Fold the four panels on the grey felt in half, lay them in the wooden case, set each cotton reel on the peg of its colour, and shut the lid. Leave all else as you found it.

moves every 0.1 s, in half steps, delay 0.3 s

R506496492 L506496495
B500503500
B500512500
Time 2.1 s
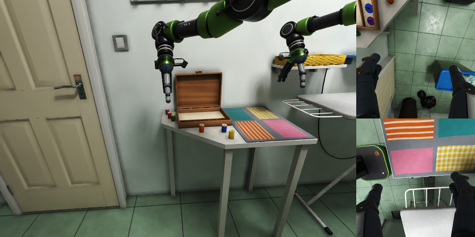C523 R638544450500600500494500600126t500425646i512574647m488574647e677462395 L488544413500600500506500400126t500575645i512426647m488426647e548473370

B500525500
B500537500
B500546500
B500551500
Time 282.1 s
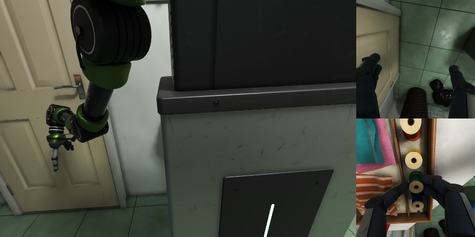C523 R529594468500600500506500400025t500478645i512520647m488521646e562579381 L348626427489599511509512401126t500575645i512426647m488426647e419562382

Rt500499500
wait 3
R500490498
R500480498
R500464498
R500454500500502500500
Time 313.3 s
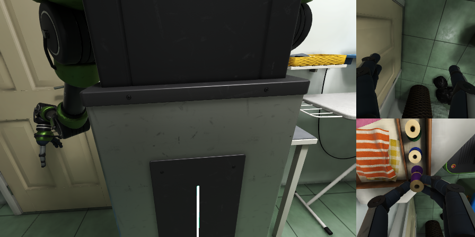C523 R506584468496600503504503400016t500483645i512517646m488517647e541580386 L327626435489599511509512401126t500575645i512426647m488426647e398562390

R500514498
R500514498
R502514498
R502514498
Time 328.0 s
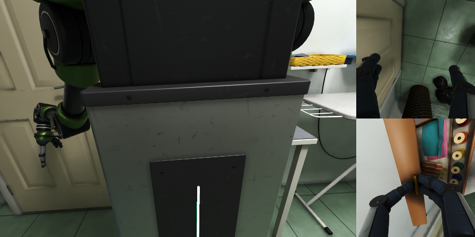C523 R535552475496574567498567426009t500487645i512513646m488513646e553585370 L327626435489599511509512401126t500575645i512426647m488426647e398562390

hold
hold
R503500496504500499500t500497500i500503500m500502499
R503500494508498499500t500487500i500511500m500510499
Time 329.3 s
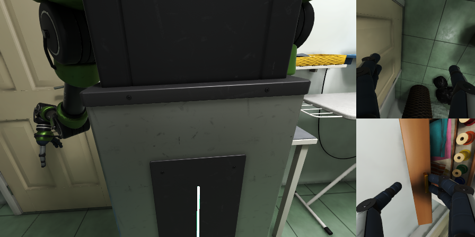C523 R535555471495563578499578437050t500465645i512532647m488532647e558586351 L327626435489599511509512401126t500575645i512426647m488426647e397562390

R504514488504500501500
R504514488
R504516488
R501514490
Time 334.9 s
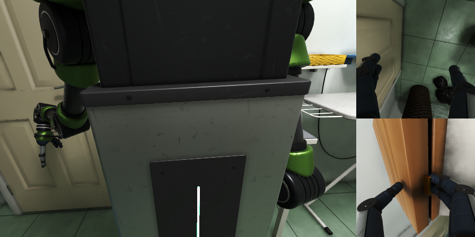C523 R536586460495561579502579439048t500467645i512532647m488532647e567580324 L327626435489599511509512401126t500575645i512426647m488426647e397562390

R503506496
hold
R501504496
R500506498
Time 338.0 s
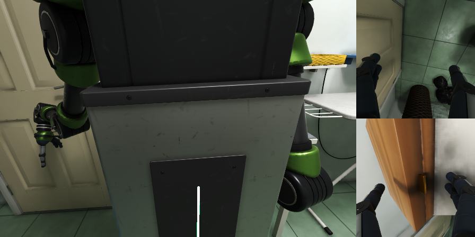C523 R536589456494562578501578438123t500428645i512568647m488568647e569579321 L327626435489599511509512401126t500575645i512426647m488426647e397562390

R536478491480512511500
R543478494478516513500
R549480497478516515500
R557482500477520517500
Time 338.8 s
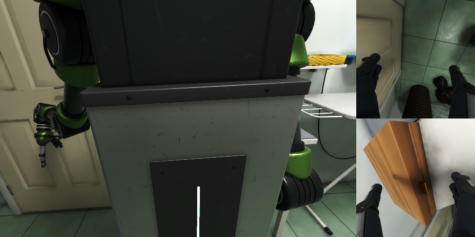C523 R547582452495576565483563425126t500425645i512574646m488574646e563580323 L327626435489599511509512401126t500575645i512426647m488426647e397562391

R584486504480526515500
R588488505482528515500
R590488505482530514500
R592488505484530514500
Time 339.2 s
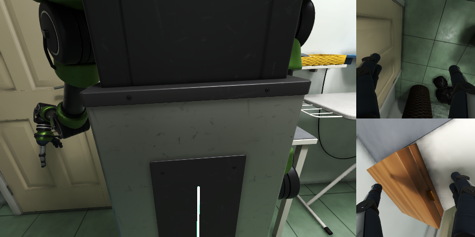C523 R557580453495582557469553421126t500425645i512574646m488574646e557583332 L327626435489599511509512401126t500575645i512426647m488426647e397562390

R592488505484530514500
R592488505484528514500
R590488505486528512500
R585490502488526510500
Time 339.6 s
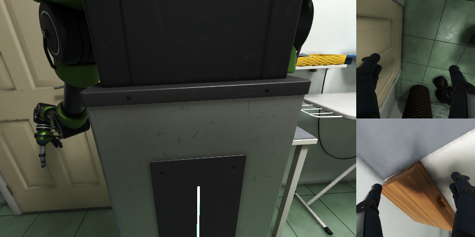C523 R572578454496588547451540422126t500425645i512574646m488574646e554586344 L327626435489599511509512401126t500575645i512426647m488426647e397562390

R579492501489524508500
R571494500491522507500
R563494501493520507500
R555494500493516505500
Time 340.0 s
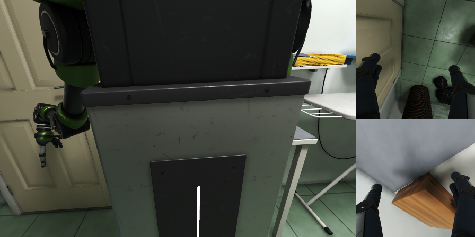C523 R587577455496591541437529428126t500425645i512574646m488574646e557586357 L327626435489599511509512401126t500575645i512426647m488426647e397562390

R546496501495514503500
R536496499495510503500
R528498500498508502500
R518498499
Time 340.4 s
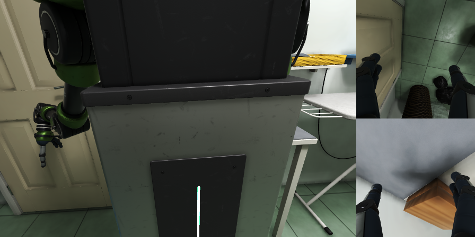C523 R597576455497593537428523435126t500425645i512574646m488574646e560586365 L327626435489599511509512401126t500575645i512426647m488426647e397562390

hold
R506498499500502500500
R502500498
hold
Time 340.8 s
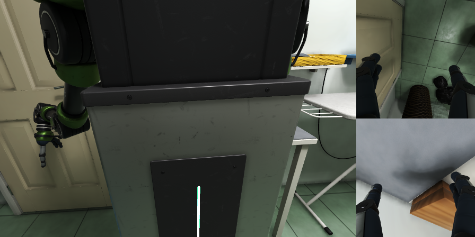C523 R602575455497594535424521438126t500425645i512574646m488574646e562585368 L327626435489599511509512401126t500575645i512426647m488426647e397562390

hold
hold
hold
hold
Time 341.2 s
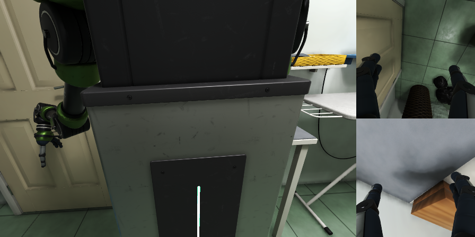C523 R603575455497594535424521439126t500425645i512574646m488574646e563585368 L327626435489599511509512401126t500575645i512426647m488426647e397562390

hold
hold
hold
hold
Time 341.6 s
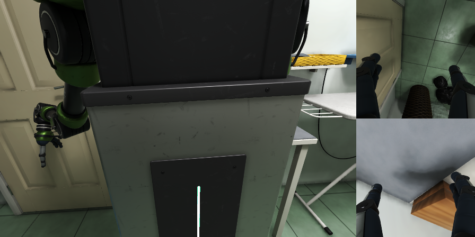C523 R603575455497594535424521439126t500425645i512574646m488574646e562585368 L327626435489599511509512401126t500575645i512426647m488426647e397562390

hold
hold
hold
hold
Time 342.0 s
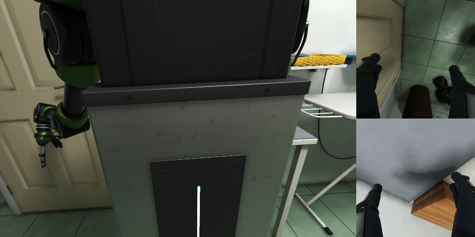C523 R603575455497594535424521439126t500425645i512574646m488574646e562585368 L327626435489599511509512401126t500575645i512426647m488426647e397562390

done
